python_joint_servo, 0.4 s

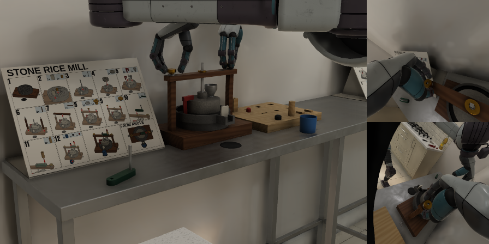R joints 107 39 -71 82 117 -91 -74, 741 -131 238, 0 2 -100, -48 88 2, 30, tips 21 33 153, 34 84 155, 9 83 154. L joints 118 35 -87 109 58 -112 116, 737 119 242, 1 1 -100, -64 -76 -1, 30, tips 21 -33 153, 34 -83 155, 9 -83 155. Torso joints 433. Base. Camera -373 957 419, 76 -60 -25, -62 -78 0
right.servo_j([1.876, 0.677, -1.233, 1.435, 2.041, -1.591, -1.283])
right.gripper.move(0.030)
right.move_thumb(0.021, 0.033, 0.153)
right.move_index(0.034, 0.084, 0.155)
right.move_middle(0.009, 0.083, 0.154)
left.servo_j([2.057, 0.611, -1.512, 1.900, 1.010, -1.961, 2.026])
left.gripper.move(0.030)
left.move_thumb(0.021, -0.033, 0.153)
left.move_index(0.034, -0.083, 0.155)
left.move_middle(0.009, -0.083, 0.155)
torso.move(0.433)
base.move(0.000, 0.000, 0.000)

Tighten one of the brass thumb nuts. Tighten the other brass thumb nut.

right.servo_j([1.884, 0.662, -1.237, 1.417, 2.043, -1.622, -1.303])
right.move_index(0.034, 0.085, 0.155)
left.servo_j([2.070, 0.602, -1.524, 1.889, 1.028, -1.974, 2.052])
left.move_index(0.034, -0.084, 0.155)
left.move_middle(0.009, -0.083, 0.154)
torso.move(0.432)
